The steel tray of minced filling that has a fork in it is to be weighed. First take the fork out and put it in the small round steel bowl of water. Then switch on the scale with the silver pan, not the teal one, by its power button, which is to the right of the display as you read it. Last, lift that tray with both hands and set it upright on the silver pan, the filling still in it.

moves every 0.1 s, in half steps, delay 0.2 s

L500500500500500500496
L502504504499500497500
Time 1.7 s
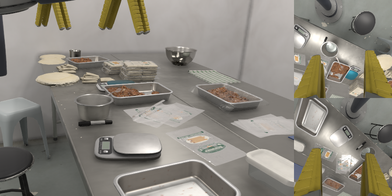C518 R486525475500600500418500557110e546473414 L412533547500600500418500557110e330483572

L508512510496498495482
L516526519493494489500
L528540531490492482466
L536556544488490474500
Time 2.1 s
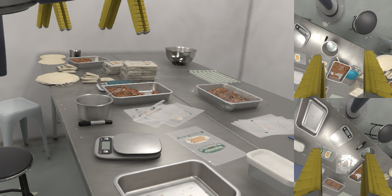C518 R486525475500600500418500557110e546473414 L413534548502600498417503556102e330484572

L548570556485488467473
L551580562480486464500
L553586563480484464478
L551588562480484464500
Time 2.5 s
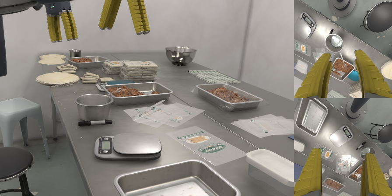C518 R486525475500600500418500557110e546473414 L422547558521597489416524548062e324495571

L550588559480486464487
L549590558480488464500
L548592556481488467492
L546592555481488470500
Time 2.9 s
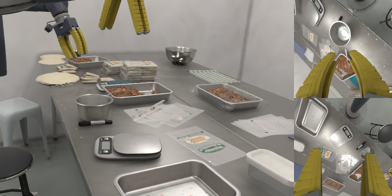C518 R486525475500600500418500557110e546473414 L432564570545587478421550534039e321510569

L546592552481488470496
L546592543484488473500
L548590530488490478500
L548580511492494486500
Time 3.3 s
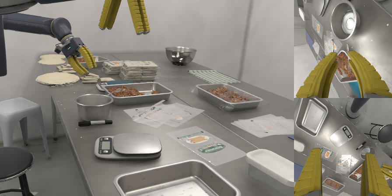C518 R486525475500600500418500557110e546473414 L441583581564571471431570520030e324525566

L543570496
L535554489499498497500
L524536491
L512518496
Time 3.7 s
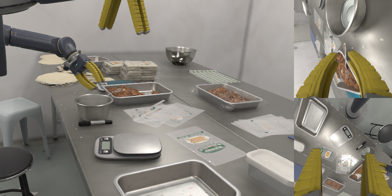C518 R486525475500600500418500557110e546473414 L450599583570564469437576514030e333539564

L506506499
hold
hold
L500500500
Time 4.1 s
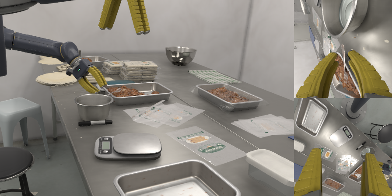C518 R486525475500600500418500557110e546473414 L453603582571564470437576514030e337542563

L503504499
L509508496
L518516490
L525522487
L527526486
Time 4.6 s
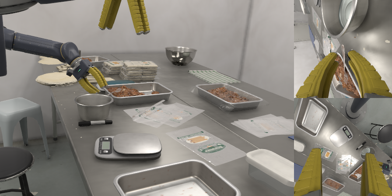C518 R486525475500600500418500557110e546473414 L453603582571564470437576514030e337543563

L526526488
L521520489
L513512494
L507506497
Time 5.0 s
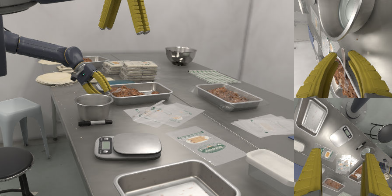C518 R486525475500600500418500557110e546473414 L459608579571564470437576514030e342546562

hold
hold
L498500499500500500470
hold
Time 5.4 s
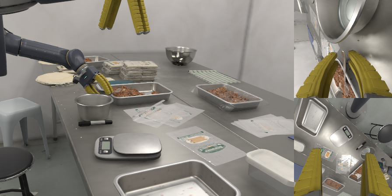C518 R486525475500600500418500557110e546473414 L461610578571564470437576514030e344547561

hold
hold
hold
hold
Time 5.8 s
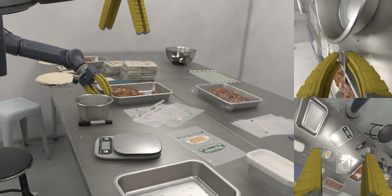C518 R486525475500600500418500557110e546473414 L461610578571564470437576514012e344547561

hold
hold
L500500500
L500494500
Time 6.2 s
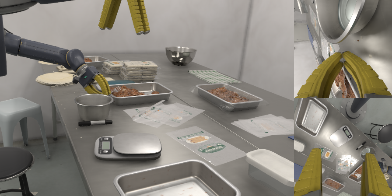C518 R486525475500600500418500557110e546473414 L460610578571564470437576514000e344547561

L499484497
L499468494
L498458492
L498452492
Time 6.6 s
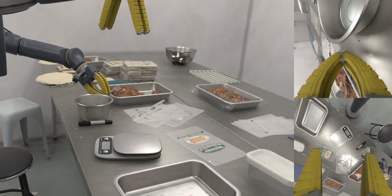C518 R486525475500600500418500557110e546473414 L460608578571564470437576514000e343546561

L497454493
L497464493
L498476496
L499488497
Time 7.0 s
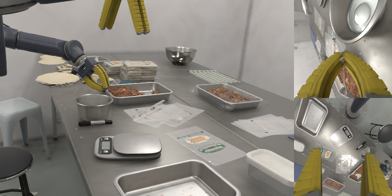C518 R486525475500600500418500557110e546473414 L460599576571564470437576514000e340542563

hold
hold
hold
R500512500500502504493 L497494493499500502500
R501526498499506509472 L494484482498502503500
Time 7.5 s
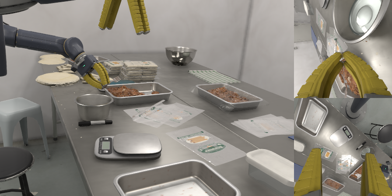C518 R486525475500600500418500557110e546473414 L460596576571564470437576514000e339540564

R500550496498514515500 L489470465496502507500
R500572496496520521460 L483456447492504509500
R500594496496524528460 L478442432490506513500e479454515
R500606496496526533460 L476436421488506516500
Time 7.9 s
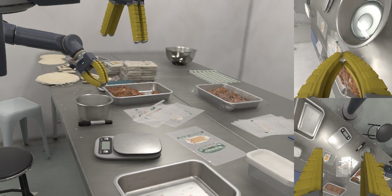C518 R486532475492600499422494563098e548479413 L458592570568566468434574512000e337538565

R499612494497528536460 L473434415485508521500
R500612496495528535460 L472440409481510523500
R500608496496524528460 L469452406475512529500
R500606496497520524461 L466462399471512536500
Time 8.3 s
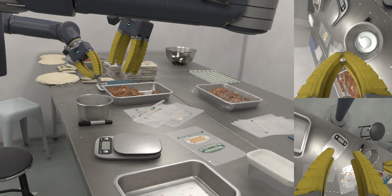C518 R486554474469595499439480576045e551502404 L453579554559570459426567509000e333529568

R502602497498514518500 L465476393466514543500
R501600498500510512500 L467490395464516546500
R500598500501506506500 L471514407466516543500
R501594498 L476538429472514537500
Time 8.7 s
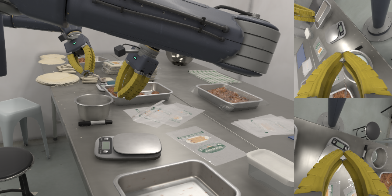C518 R486576473454589502453474584000e549520394 L446573533536572441412547503000e337524570

R501588498 L487560461482508522500
R500580500 L499570490492504509500
R500558500 L502566504
R501538498 L502554504
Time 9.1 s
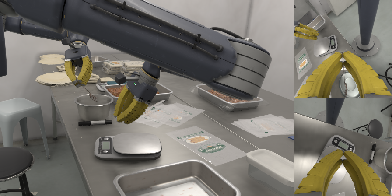C518 R486595473452588503455473585000e546531392 L442581521516566427404528504000e347528569

R501516498 L501538503
L499528502
hold
L500506500
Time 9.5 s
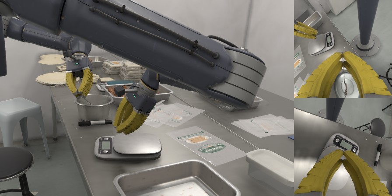C518 R486602473452588503455472585000e545535392 L442592522515566427404527505000e349533568

hold
hold
L500498500500500500524
hold
hold
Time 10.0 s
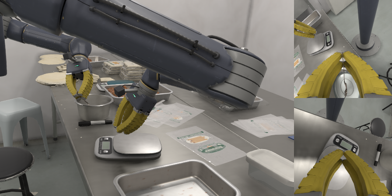C518 R486602473453588503455473585000e545535392 L442593522516566427404528505000e349534567

hold
hold
hold
R498502499
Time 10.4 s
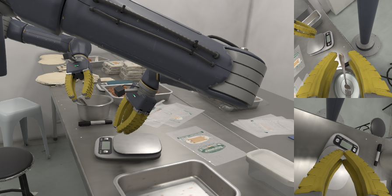C518 R486602473453588503455473585000e545535392 L442593522516566427404527505031e349534567

R490504496 L500490504
R480508490 L498478511
R462516481 L497456524500498500500
R446526473e486534489 L495442539504496500500
